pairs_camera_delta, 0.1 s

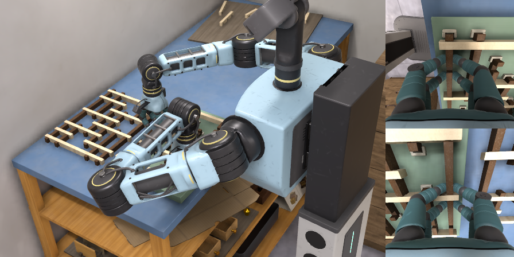R -116 -5 1804, 5 80 60, -81 -32 49, 5, tips 19 -10 130, 19 11 130, -19 12 130, -19 -10 130. L -12 132 1612, 5 79 61, -82 -32 48, 5, tips 19 10 130, 19 -11 130, -19 -11 130, -19 10 130. Base. Camera 1911, -6 -80 -60

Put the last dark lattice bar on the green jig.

R: position x=-3 y=+1 z=-1 rotation rx=+0.0 ry=+0.1 rz=+0.2 grip=-5 thumb thumb_x=+0 thumb_y=+20 thumb_z=-11 index index_x=-1 index_y=-32 index_z=-20 middle middle_x=-1 middle_y=-35 middle_z=-25 ring ring_x=-1 ring_y=+32 ring_z=-22 | L: position x=-2 y=+1 z=-1 rotation rx=+0.0 ry=+0.1 rz=-0.1 grip=-5 thumb thumb_x=+0 thumb_y=-22 thumb_z=-12 index index_x=+0 index_y=+33 index_z=-23 middle middle_x=+0 middle_y=+34 middle_z=-24 ring ring_x=+0 ring_y=-33 ring_z=-22 | base forward=+0 left=+0 turn_left=+0.0
